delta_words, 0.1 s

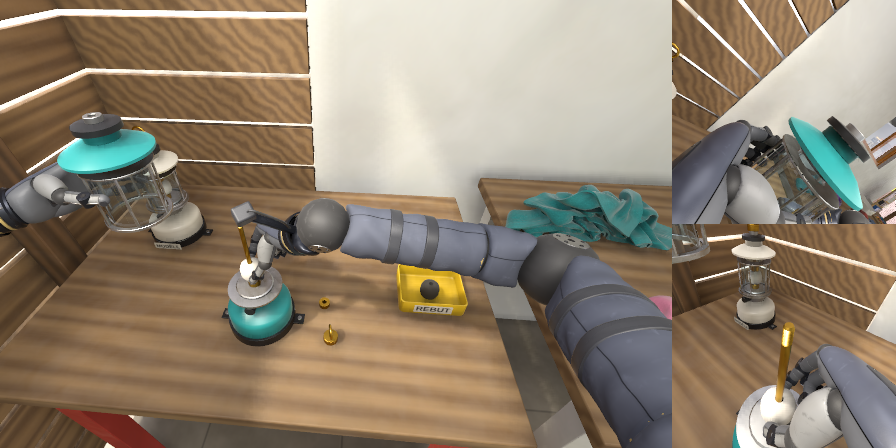R -153 448 396, -48 86 -14, -28 0 96, 23, tips 15 20 124, 15 71 125, 7 44 67, -10 42 59, -22 41 53. L -315 259 394, 100 0 -10, -10 6 -99, 73, tips 16 -3 124, 20 -91 125, 4 -90 125, -13 -89 122, -27 -91 109. Base. Head -9 41. Camera 1368, 0 66 75, 100 0 0

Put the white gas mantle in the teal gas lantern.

R down 3 near 1 tipaway 0 close 15t501507499i501494499m500500500r500500500l500500500 L up 1 near 1 tipaway 0 close 15t502454491i500527498m500512499r501505500l500500500 B500500500 E501500
